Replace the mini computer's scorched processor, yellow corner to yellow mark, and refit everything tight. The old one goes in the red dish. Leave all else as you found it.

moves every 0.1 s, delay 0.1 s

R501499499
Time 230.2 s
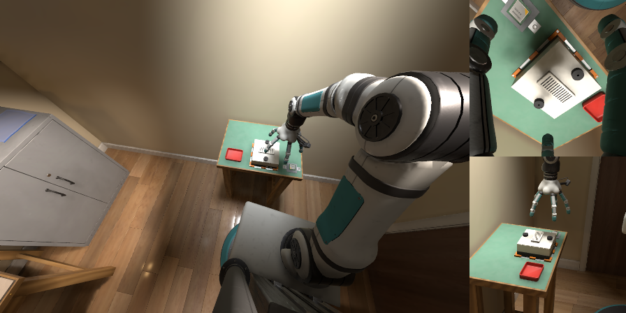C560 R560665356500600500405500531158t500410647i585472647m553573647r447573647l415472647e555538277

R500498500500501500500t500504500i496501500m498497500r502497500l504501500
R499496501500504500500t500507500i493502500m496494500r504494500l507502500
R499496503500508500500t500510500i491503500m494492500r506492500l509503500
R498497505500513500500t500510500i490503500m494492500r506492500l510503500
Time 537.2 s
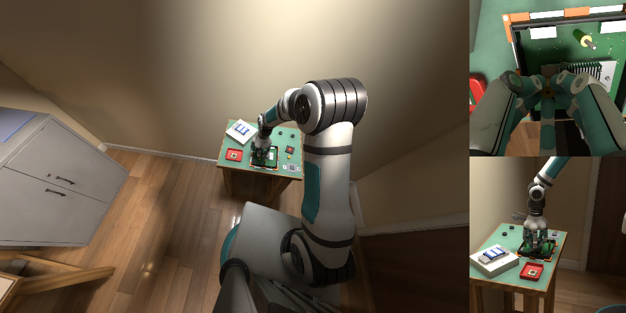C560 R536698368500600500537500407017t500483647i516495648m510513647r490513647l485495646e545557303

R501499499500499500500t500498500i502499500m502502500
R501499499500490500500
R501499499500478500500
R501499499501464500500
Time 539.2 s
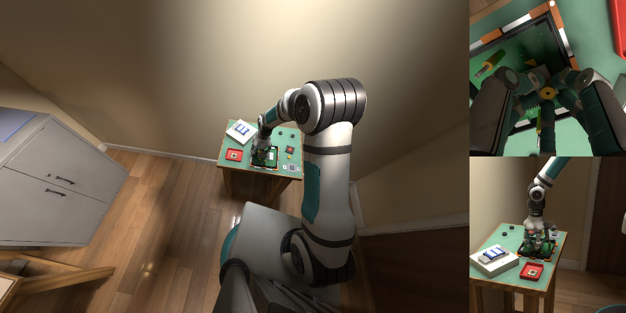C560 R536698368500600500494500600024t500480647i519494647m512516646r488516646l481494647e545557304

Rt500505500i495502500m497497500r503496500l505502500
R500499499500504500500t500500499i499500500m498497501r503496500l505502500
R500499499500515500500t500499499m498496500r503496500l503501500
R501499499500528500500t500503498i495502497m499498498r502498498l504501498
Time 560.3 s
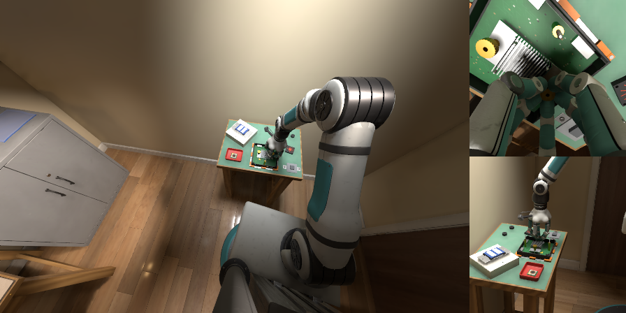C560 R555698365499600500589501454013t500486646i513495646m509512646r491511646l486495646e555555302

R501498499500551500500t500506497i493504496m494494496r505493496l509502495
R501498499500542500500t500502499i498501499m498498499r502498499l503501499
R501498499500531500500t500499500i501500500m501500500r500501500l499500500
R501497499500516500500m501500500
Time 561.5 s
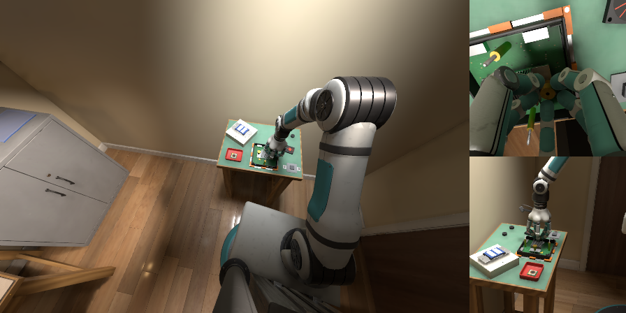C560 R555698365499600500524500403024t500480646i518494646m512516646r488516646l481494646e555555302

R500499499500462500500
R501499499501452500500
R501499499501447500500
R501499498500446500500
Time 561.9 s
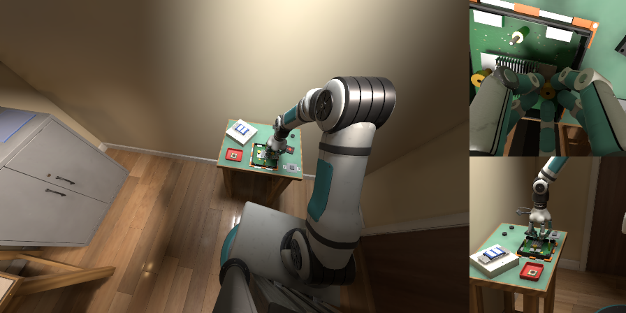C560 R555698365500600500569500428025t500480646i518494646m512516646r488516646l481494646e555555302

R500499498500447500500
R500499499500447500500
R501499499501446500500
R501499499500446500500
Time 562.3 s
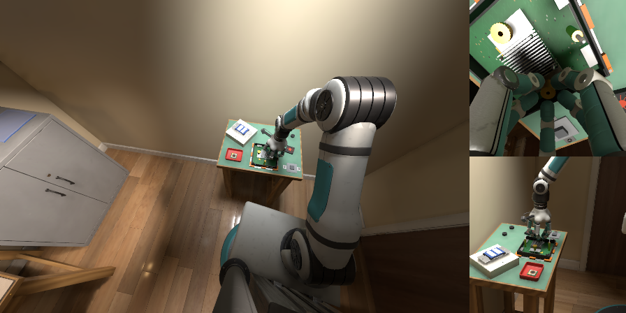C560 R555698365500600500599500488025t500480646i518494646m512516646r488516646l481494646e555555302

R501499499500447500500
R500499499500447500500
R500499499501446500500
R500499499500446500500
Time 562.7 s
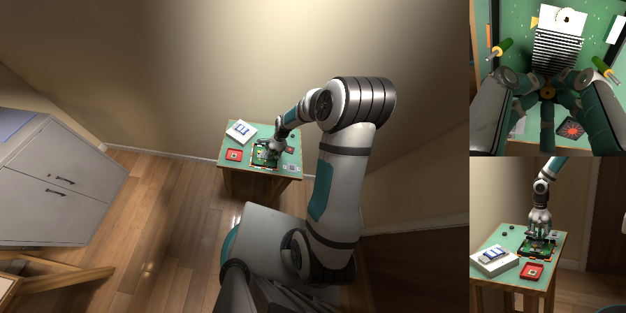C560 R555698365500600500579500562025t500480646i518494646m512516646r488516646l481494646e555555302

R501499499500447500500
R501499499500447500500
R501499499500446500500
R500499499500446500500
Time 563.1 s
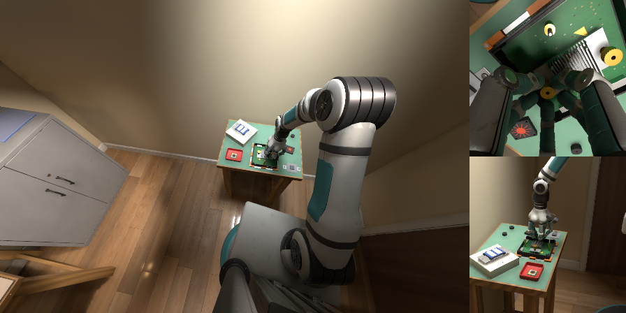C560 R555698365500600500512500599025t500480646i518494646m512516646r488516646l481494646e555555302

R500499499501446500500
R501499499501447500500
R501499498500447500500
R501499498500446500500
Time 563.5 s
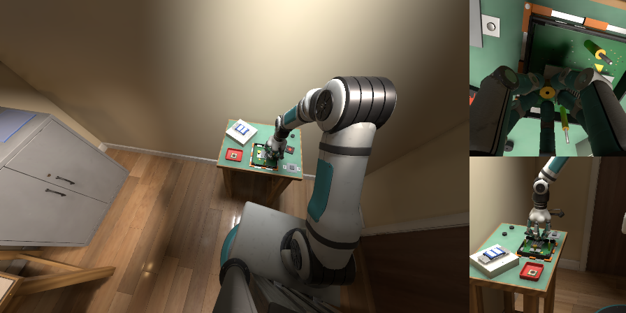C560 R555698365500600501438499578025t500480646i518494646m512516646r488516646l481494646e555555302

R500499499500446500500
R500499499500447500500
R500499499501447500500
R501499499501446500500
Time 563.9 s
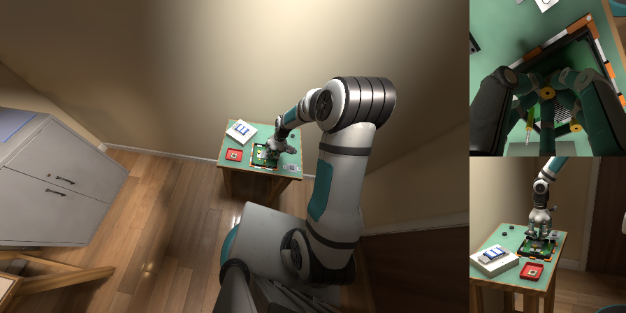C560 R555698365500600500400500501025t500480646i518494646m512516646r488516646l481494646e555555302

R501499499500446500500
R501499499500446500500
R501500499501447500500
R501500499501455500500
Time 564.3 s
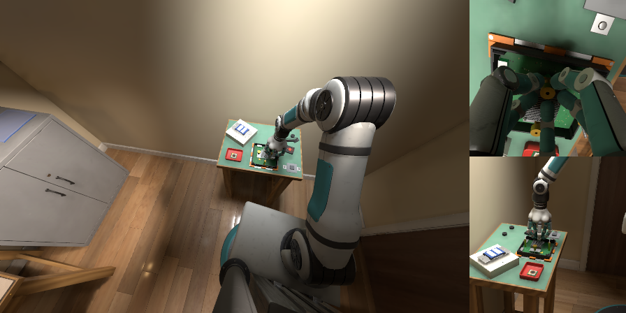C560 R555698365499600500429499430025t500480646i518494646m512516646r488516646l481494646e555555302

R500501499500466500500m499500500
R500501499500480500500t500503500i497501500m497497500r502498500l503501500
R501500499500492500500t500504500r503497500l504501500
Ri496501500m497496500
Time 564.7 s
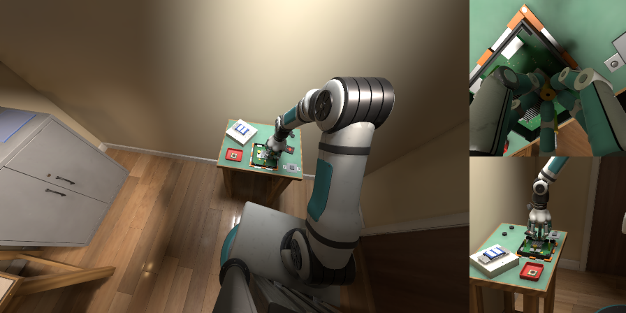C560 R555698365500600500473500404024t500480646i518494646m511516646r488516646l481494646e555555302

R501499498500501500500t500504500i496501500m497496500r503497500l504501500
R500499499500510500500t500504500i496501500m497496500r502497500l504501500
R500499499500521500500t500502500i496501500m500500499r502497500l499500500
R500499499500535500500i498501499m498497498r501498499l502501499
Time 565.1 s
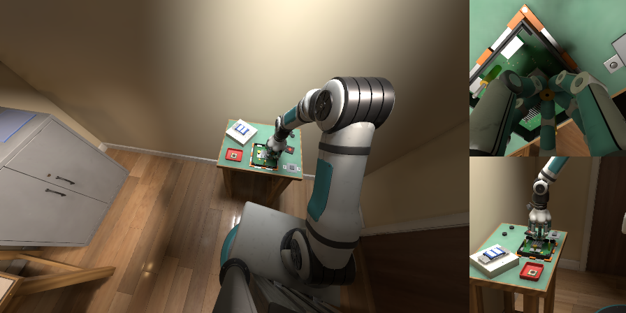C560 R555698365500600500469500405016t500485647i514495647m509512647r491513647l485495647e555555302

R500499499500546500500t500504497i493503496m494493495r503494496l507502496
R500499499500552500500t500507495i489504493m491489493r506491493l512503493
R500499499500554500500t500508495i488505492r506490493l512503493
R501499499500554500500i489505493r506491494
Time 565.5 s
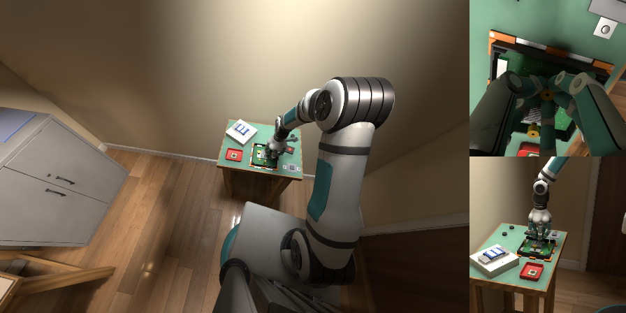C560 R555698365500600500426500433014t500485646i514495647m509512647r491512646l485495646e555555302

R501498499500553500500l511504494
R501498499500553500500
R501499499500554500500
R501498499500554500500
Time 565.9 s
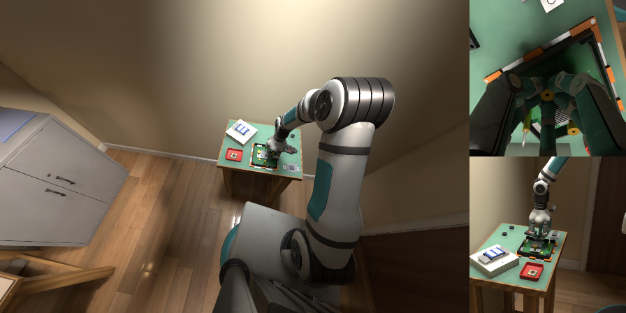C560 R555698365500600500401500515013t500486646i513495646m508511646r492512646l486495646e555555302

R501498499500554500500
R501499499500554500500
R501498499500553500500
R501498499500553500500
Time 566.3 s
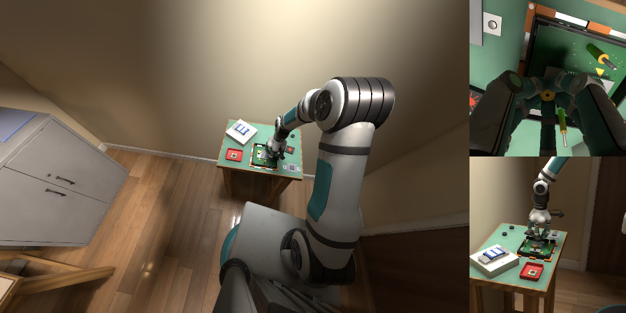C560 R555699365500600500441500581013t500486646i513495646m508512647r492512646l486495646e555555302

R501498499500554500500
R501498499500554500500
R501498499500554500500
R501498499500554500500i489506493m493489493r505491495
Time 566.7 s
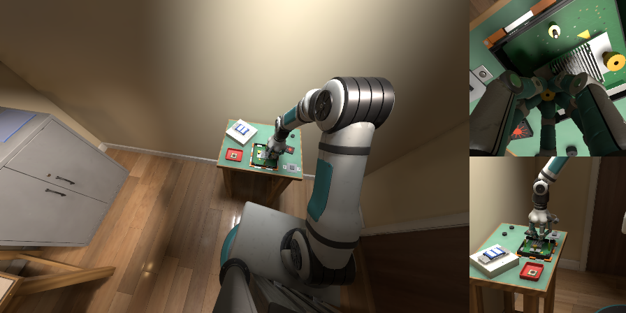C560 R555699365500600500516500599013t500486646i513495646m508511647r492512646l486495646e555555302

R501498499500553500500
R501498499500553500500
R501498499500554500500
R501498499500554501500
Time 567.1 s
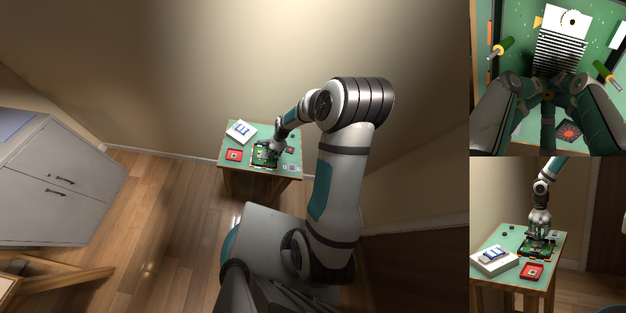C560 R555699365500600500581500559013t500486646i513495646m509511647r492512646l486495646e555555302

R501498498500554501500
R501498498500554500500
R500498499500553500500
R500498499500553500500
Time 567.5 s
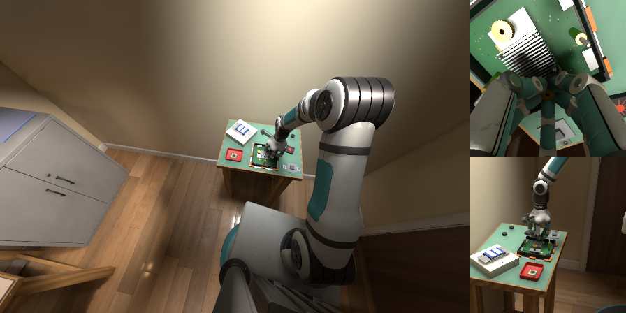C560 R555699365499600500599501483013t500485646i513495646m509511646r492512646l486495646e555555302

R501498499500554500500
R501498499500554500500
R501498499500548500500t500504498i494503496m496495496r502495497l505501497
R500498499500538500500t500499500i500500501m500499500r501500500l501500500
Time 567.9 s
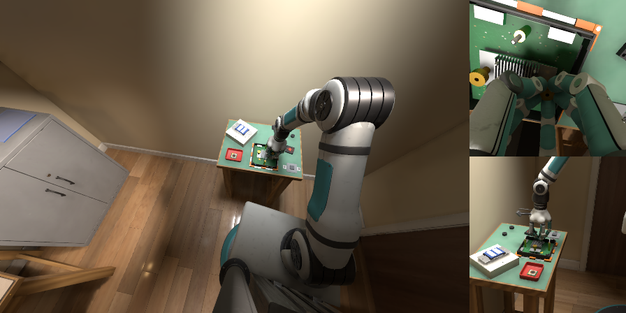C560 R555699365499600500565500424013t500486646i513495646m509511646r492512646l486495646e555555302

R500498499500524500500i501500500m501500500r500501500l499500500
R500496499500511500500t500499500i501500500m501500500r500501500
Ri501500499m500501499r499500499l499500499
Rt500499499m500501499r499500499
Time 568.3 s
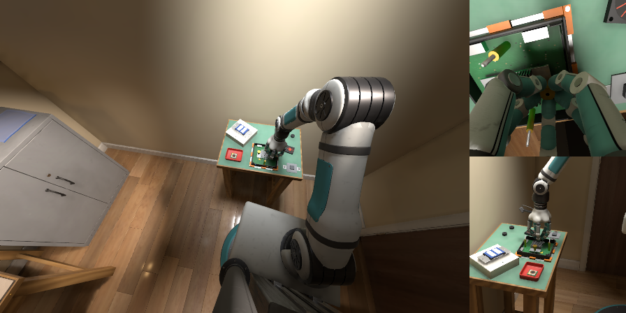C560 R555698365500600500522500403016t500484646i515494647m510512647r491514647l484495647e555555302

Rt500497500i502499500m501502500r498502500l497499500
Ri502499500m501502500l498499500
Rt500499500
R501498499500494500500t500499500i502500500m501502500r499501500l499500500
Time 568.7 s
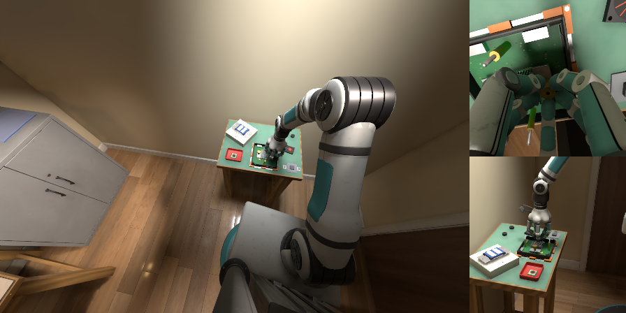C560 R555698365500600500522500403020t500482646i517494646m511514647r490515646l483494646e555555302

R501498499500483500500i502500500m501502500l499500501
R501499499501469500500t500499501
R501499499501457500500t500499501r499500500
R501499499500449500500l499500500
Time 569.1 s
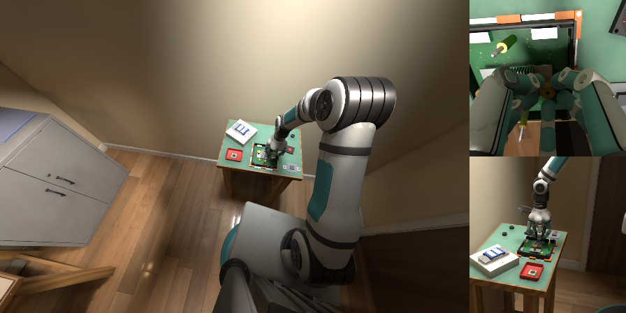C560 R555698365500600500545500411023t500481646i518494646m512516647r489516646l481494647e555555302

R501499499500447500500
R501499498500447500500
R501499498500446500500
R500499499500446500500
